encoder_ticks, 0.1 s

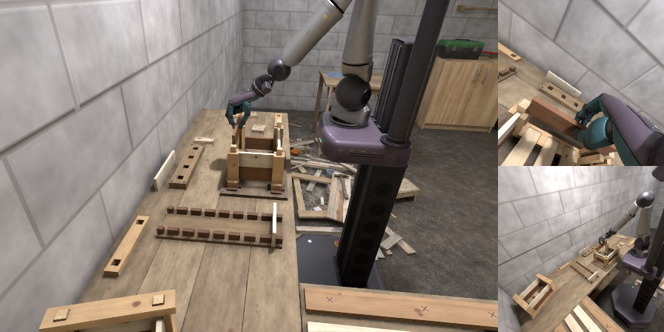R joints -42 8 -35 135 -163 4 174, 449 52 186, 9 2 -100, 100 -4 9, 5, tips 15 36 125, 24 56 126, 6 57 125, -10 43 56, -22 42 51. Torso joints 719. Base. Camera 326 1038 606, 7 -86 -51, -100 -9 3
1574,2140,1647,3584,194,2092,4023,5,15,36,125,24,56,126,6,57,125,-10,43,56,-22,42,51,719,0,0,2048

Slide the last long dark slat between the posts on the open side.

1636,2149,1711,3587,185,2106,4028,0,18,49,121,22,48,123,6,53,123,-11,43,56,-22,42,50,719,0,0,2048
